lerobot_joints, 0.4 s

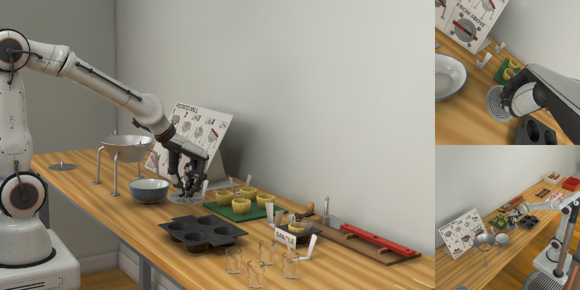R joints -1 -9 128 -3 27 -12, 555 39 84, 1 0 -100, 100 6 1, 2, tips 22 53 176, 34 76 177, 9 77 178, -14 58 84, -30 58 76. Torso joints 388. Base. Camera -200 -1496 576, 48 85 -20, 87 -49 2
{"j1.pos": -1.4, "j2.pos": -8.6, "j3.pos": 128.4, "j4.pos": -3.0, "j5.pos": 26.6, "j6.pos": -12.0, "grip.pos": 1, "thumb_x.pos": 22.1, "thumb_y.pos": 53.4, "thumb_z.pos": 176.3, "index_x.pos": 33.7, "index_y.pos": 76.0, "index_z.pos": 177.3, "middle_x.pos": 9.2, "middle_y.pos": 76.7, "middle_z.pos": 178.2, "ring_x.pos": -14.0, "ring_y.pos": 58.1, "ring_z.pos": 84.3, "little_x.pos": -30.3, "little_y.pos": 57.5, "little_z.pos": 76.4, "t1.pos": 388.1, "forward.pos": 0.0, "left.pos": 0.0, "turn_left.pos": 0.0}

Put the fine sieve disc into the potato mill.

{"j1.pos": -1.4, "j2.pos": -10.7, "j3.pos": 125.2, "j4.pos": -5.4, "j5.pos": 32.9, "j6.pos": -12.9, "grip.pos": 0, "thumb_x.pos": 21.1, "thumb_y.pos": 60.5, "thumb_z.pos": 174.2, "index_x.pos": 33.3, "index_y.pos": 74.6, "index_z.pos": 176.8, "middle_x.pos": 8.3, "middle_y.pos": 71.7, "middle_z.pos": 176.4, "ring_x.pos": -14.2, "ring_y.pos": 59.9, "ring_z.pos": 80.4, "little_x.pos": -30.3, "little_y.pos": 58.5, "little_z.pos": 73.4, "t1.pos": 388.1, "forward.pos": 0.0, "left.pos": 0.0, "turn_left.pos": 0.0}
